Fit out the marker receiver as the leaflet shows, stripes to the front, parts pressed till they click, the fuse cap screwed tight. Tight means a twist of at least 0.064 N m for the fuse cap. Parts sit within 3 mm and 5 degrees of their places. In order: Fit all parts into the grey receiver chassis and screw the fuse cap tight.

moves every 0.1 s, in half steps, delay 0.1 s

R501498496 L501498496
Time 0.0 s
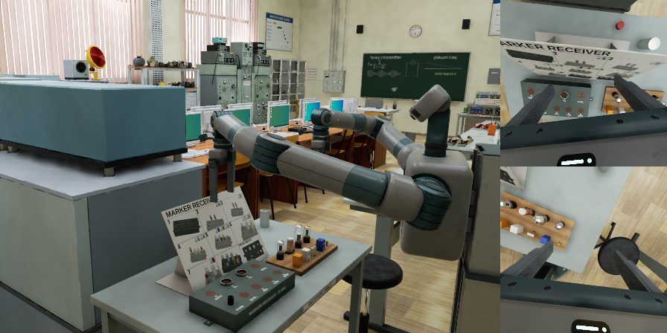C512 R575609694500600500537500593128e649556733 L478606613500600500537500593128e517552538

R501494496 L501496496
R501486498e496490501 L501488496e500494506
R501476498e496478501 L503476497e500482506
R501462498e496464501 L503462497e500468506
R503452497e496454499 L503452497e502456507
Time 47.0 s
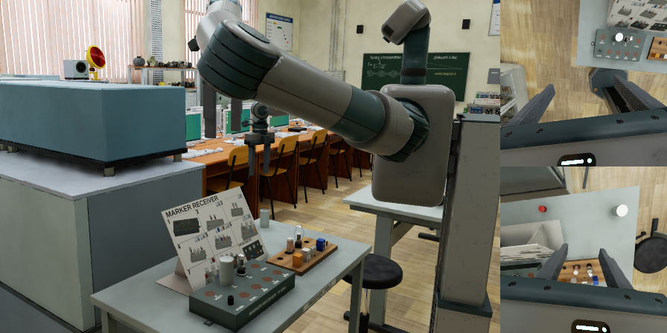C512 R511601688500600499577501564066e597523692 L486534499500600500537500593128e497493419

R532500635
R531522631
R528556615e484522496
R525584596e474536495
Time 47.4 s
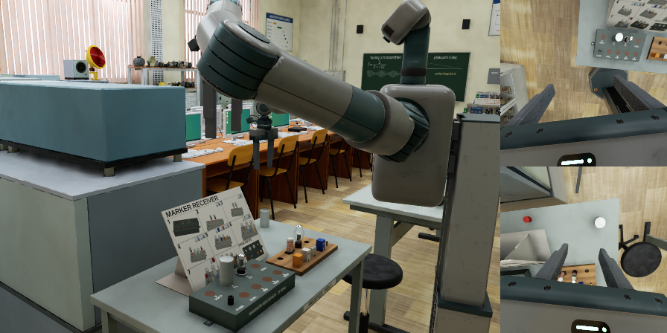C512 R516601711500600499577501564066e600525693 L486534499500600500537500593128e497493419

R517612570e467546492
R514628550e465560490
R509638529
R505638517
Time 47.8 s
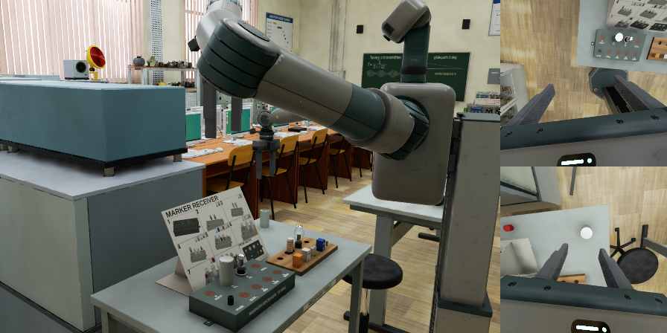C512 R519615724500600499577501564066e596531692 L486534500500600500537500593128e497493419

R502632505
R501620498
R501594496
R501568496
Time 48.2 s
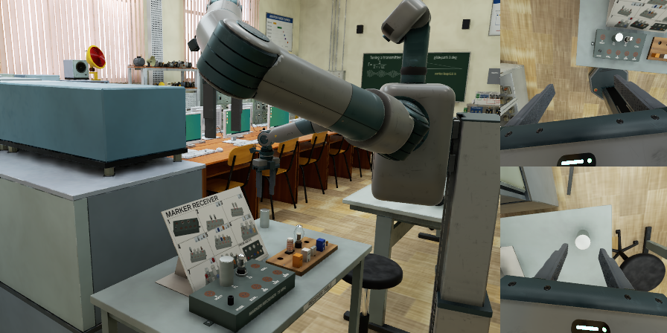C512 R520640727500600499577500564066e591543690 L486534500500600500537500593128e497493419

R503538499
hold
R503502499
hold
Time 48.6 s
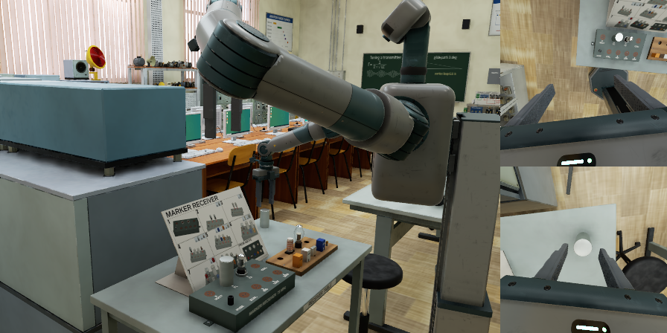C512 R520649727500600500577500564066e589548688 L486534499500600500537500593128e497493419

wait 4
R501496496
R502496494
hold
R501496496
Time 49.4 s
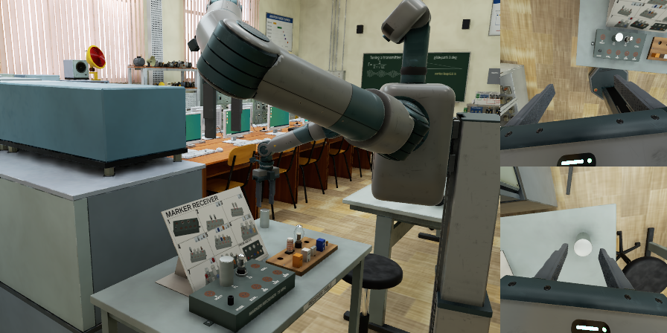C512 R520649727500600500577500564066e589548688 L486534499500600500537500593128e497493419

hold
hold
R501514498
R501534498
R501556496
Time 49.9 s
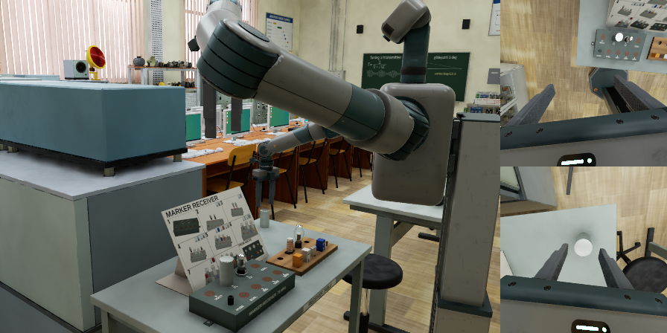C512 R520650727500600500577500564066e589548688 L486534499500600500537500593128e497493419

R501568496
R501562496
R501550498
R503528497
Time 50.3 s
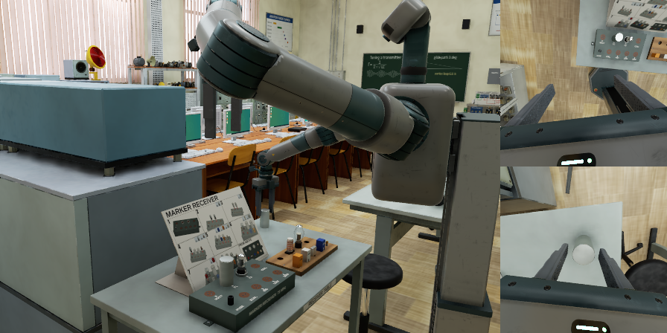C512 R520661726500600500577500564066e584555684 L486534499500600500537500593128e497493419

R503512497
hold
hold
hold
hold
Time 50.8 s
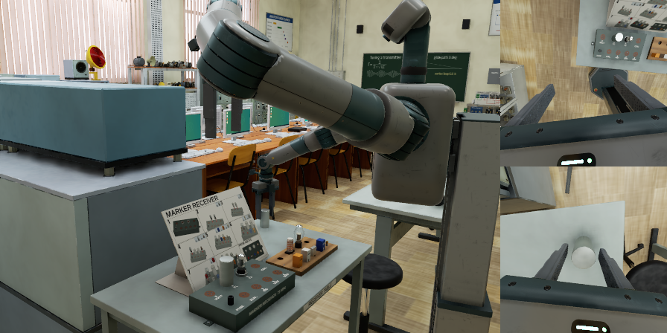C512 R520664726500600500577500564066e583558683 L486534499500600500537500593128e497493419

R501496498500500500465
hold
hold
hold
R503486499
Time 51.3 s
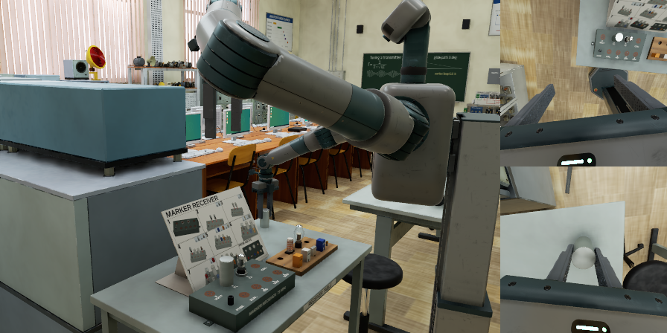C512 R520664727500600500577500564043e583558683 L486534499500600500537500593128e497493419

R503466499
R503436499
R503408497
R501382496
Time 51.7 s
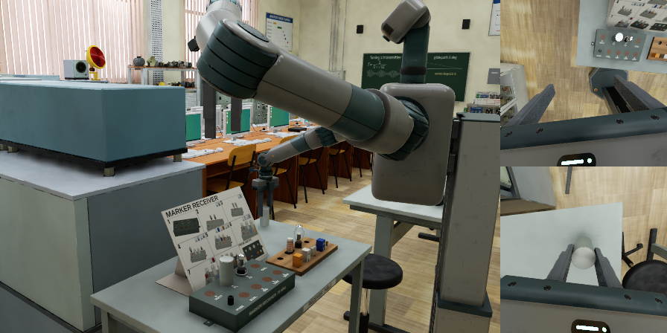C512 R520660727500600500577500564043e585555684 L486534499500600500537500593128e497493419

R502366494
R500360487498502499500e530424524
R501358481e527426520
R498360471498504499500e524428515
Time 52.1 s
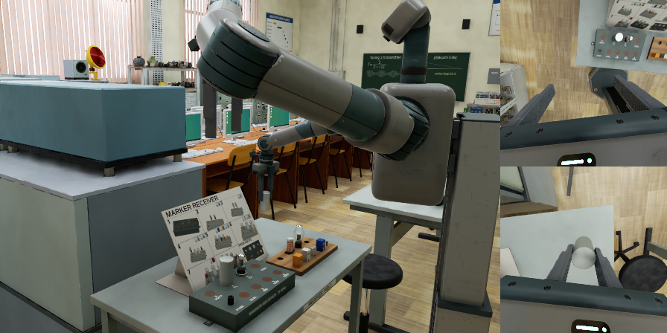C512 R520642726499600501577500564043e592542690 L486534499500600500537500593128e497493419

R495362460
R491370442498506499500
R490384422499508497500
R488406400501510498500
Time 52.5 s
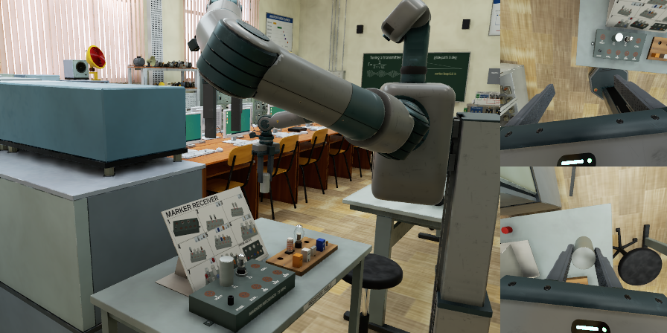C512 R519617721499600500579500562043e598530693 L486534500500600500537500593128e497493419

R484434381500512500500
R480460367498512499500
R479482360498514499500e477486494
R477494358498514499500e465490491
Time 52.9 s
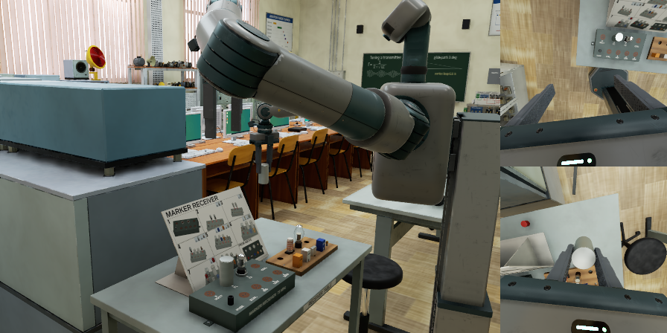C512 R516604703500600501582500557043e601525694 L486534499500600500537500593128e497493419

R478500356498514499500e459494489
R478502356497514501500e454496487
R478504356497514501500
R480504356497514501500
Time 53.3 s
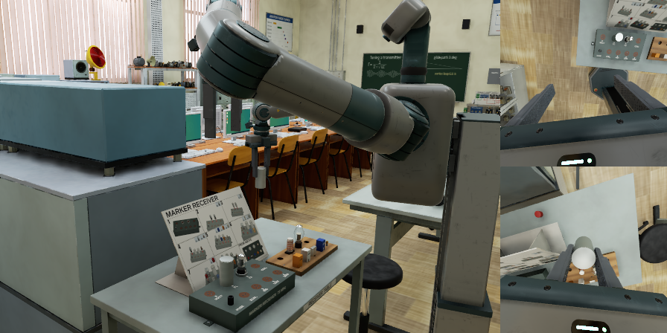C512 R512604679500600501587499550043e596523692 L486534499500600500537500593128e497493419

R480502356498514499500
R479502358498514499500
R479502358498514499500e419496466
R479502358498512499500e417498464
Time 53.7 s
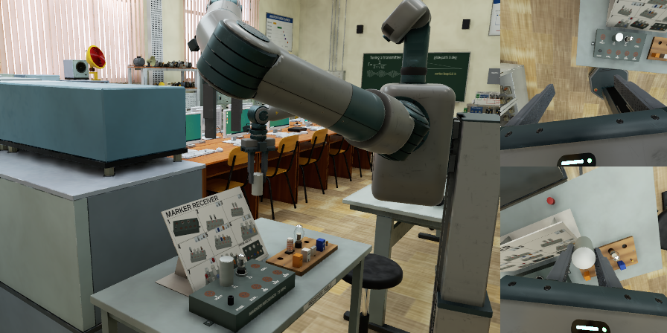C512 R509604659500600501590500543043e586523689 L486534499500600500537500593128e497493419

R479502358498512499500e413496458
R479500358500514500500
R481504359499514502500
R481502359499514502500
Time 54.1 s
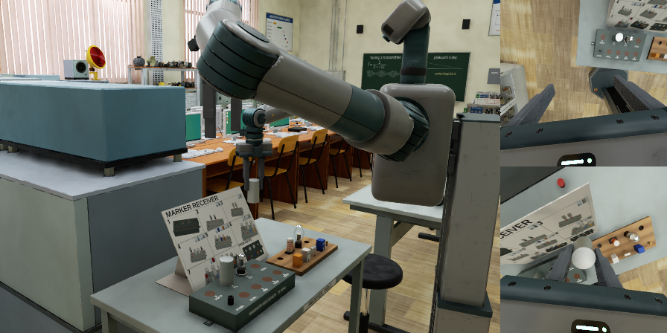C512 R505605635500600500593499536043e572522682 L486534499500600500537500593128e497493419

R481502359497514501500
R479502360498514499500
R480504361498514499500
R480510361500514500500e408506413
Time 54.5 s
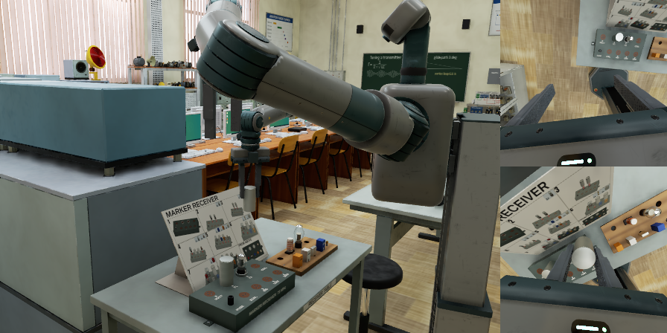C512 R501606609500600500596500527043e556524671 L486534499500600500537500593128e497493419

R480518363499514502500
R482538374499512502500
R486564393499510502500
R492590423
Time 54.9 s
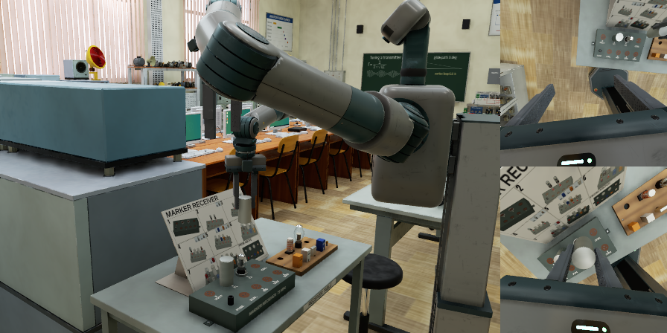C512 R497609586501600501598499519043e541525656 L486534499500600500537500593128e497493419

R496608458497504501500
R500610483
R503602497
R504592501
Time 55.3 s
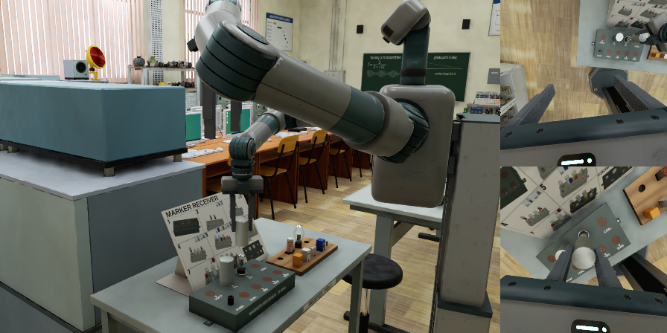C512 R496625576501600500599499516043e536537648 L486534499500600500537500593128e497493420

R504586501
R502576501
R502564501e499534485
R504544501e500522489
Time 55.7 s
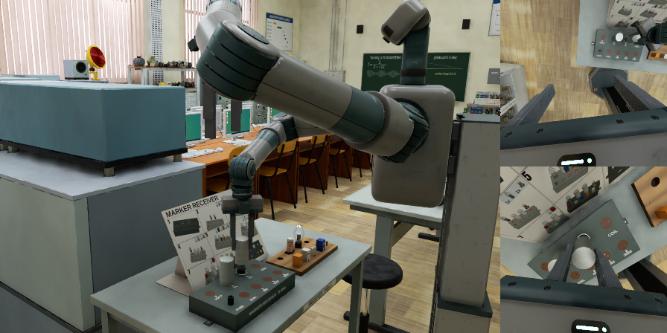C512 R496641576501600500599500516043e536547646 L486534499500600500537500593128e497493419

Re500512494
R504508501
hold
hold
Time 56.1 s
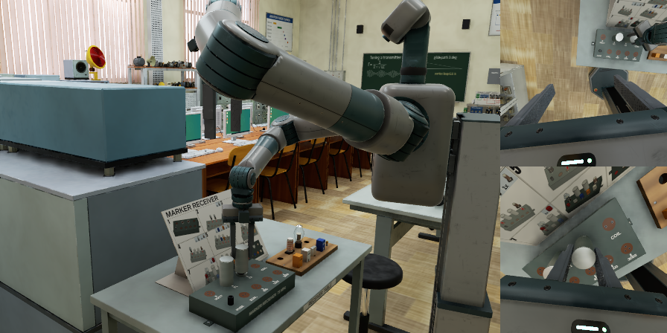C512 R496646576500600500599500516043e536549645 L486534499500600500537500593128e497493419

hold
hold
hold
R503500503
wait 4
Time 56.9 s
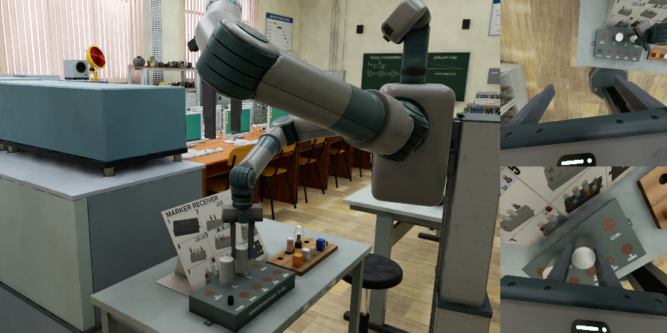C512 R496647576500600500599500516043e536550645 L486534499500600500537500593128e497493419

R503500503
R503504503
R503506503
R502508501
R502508501
hold
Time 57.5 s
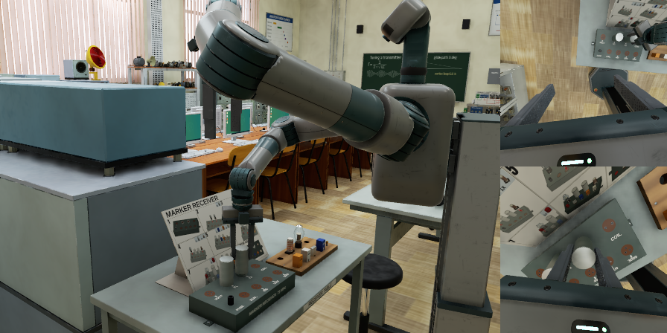C512 R496648576500600500599500516043e537550645 L486534499500600500537500593128e497493419

hold
hold
hold
R504508501
R504516501
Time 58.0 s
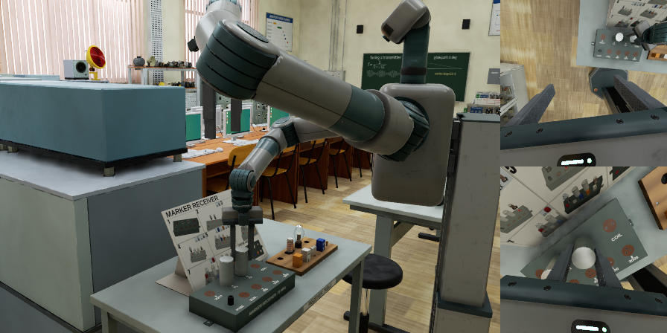C512 R496649576500600500599500516043e537551645 L486534499500600500537500593128e497493419

R502524501
R502526501
hold
hold
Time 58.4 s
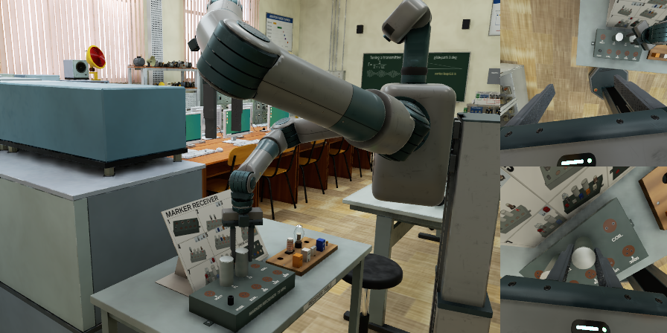C512 R496650576500600500599500516043e537552644 L486534499500600500537500593128e497493419

R504514501500500500500
R504506501
R504504501
hold
